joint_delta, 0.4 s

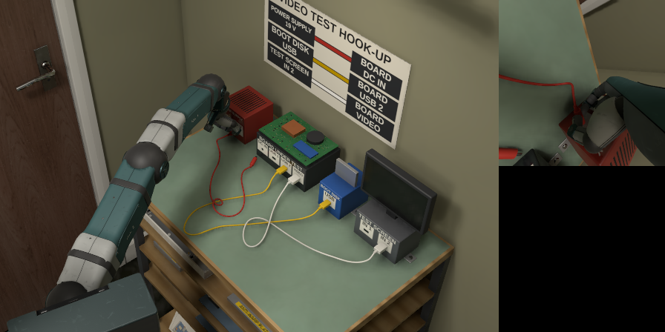R joints 47 66 37 49 -77, 565 -582 35, -25 -59 -77, 87 21 -45, 1, tips 22 35 107, 19 57 108, 7 45 63. Torso joints 571. Base. Camera -831 38 1382, 65 -31 -70, -43 -90 0

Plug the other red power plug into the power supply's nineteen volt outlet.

R498485528486502499t500523483i505478483m500500500 B500500499
